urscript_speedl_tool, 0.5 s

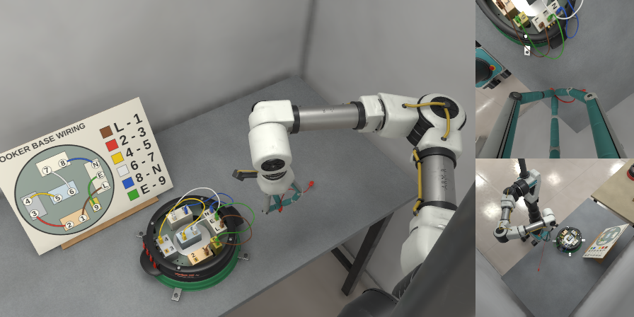R 120 939 642, 16 96 22, 54 -28 80, 3, tips 0 -7 199, 7 3 200, -8 5 200. Base. Camera 1127, 1 77 64, 100 -1 0

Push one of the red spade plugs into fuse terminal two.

speedl(in_tool([0.107, -0.197, -0.059, -0.08, -0.09, 0.43]), a=5)
rq_move(255)
set_thumb([0.000, 0.000, 0.000])
set_index([0.000, 0.000, 0.000])
set_middle([0.000, 0.000, 0.000])
set_base([0.000, 0.000, 0.000])
